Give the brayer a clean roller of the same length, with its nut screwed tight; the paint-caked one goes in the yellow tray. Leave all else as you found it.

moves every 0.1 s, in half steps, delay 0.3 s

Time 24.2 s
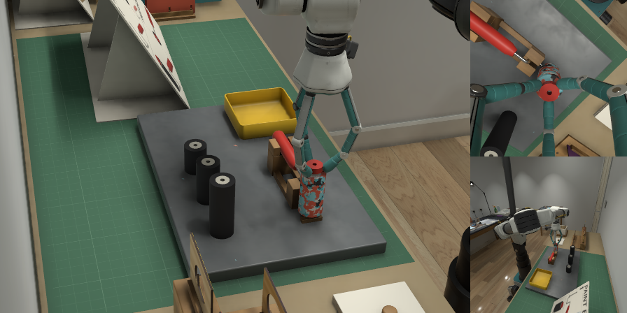C534 R533673507500600499542499409022t500483699i516509700m485509699e515587594

R501496499500374500500
R501496499501356501500
R501498499501350501500
R504498498501348501500i488490495m515494495e487532502
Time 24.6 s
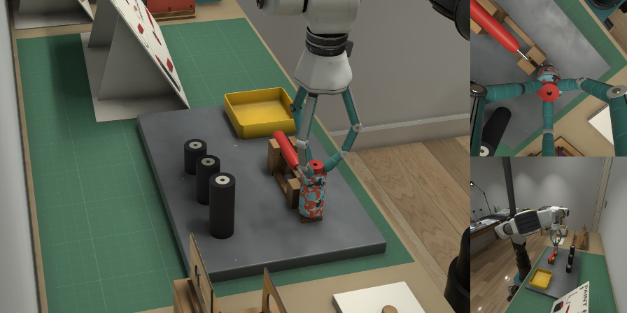C534 R533673507501600499558499418021t500484699i515510699m484508699e514589594

R504498498500346500500
R503496497500346500500
R501496499500344500500
R501498499500344500500
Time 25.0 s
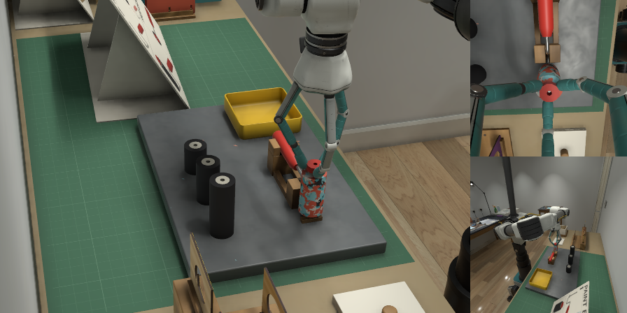C534 R533673507501600500598499482021t500484699i515510699m484508699e512595593

R501498499500344500500e492530500
R504498498500346500500
R503498500499346501500
R503496500499346501500
